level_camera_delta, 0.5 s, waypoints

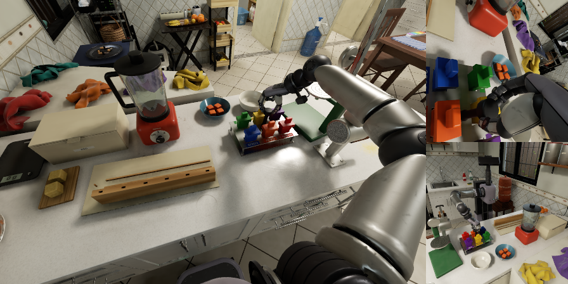R 205 413 496, 3 100 -1, -86 3 52, 23, tips 11 18 104, 20 54 105, 5 54 106, -8 34 50. Base. Head -16 50. Camera 564, 0 77 64, 100 0 0

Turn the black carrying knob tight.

R501501499503624501485t503516497i499492498m500491497r500501497 B500500500
